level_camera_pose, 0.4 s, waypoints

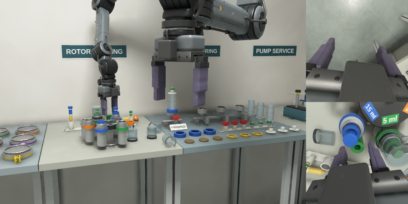R -205 277 1291, 0 100 0, -68 0 -73, 48. L 52 93 576, 0 100 0, -72 0 69, 94. Base. Camera 394, 0 18 98, 100 0 0
R449569573500600500432500427048 L513523394500600500428500569094 B500500500

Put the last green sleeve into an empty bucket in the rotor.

R449572573500600500432500427024
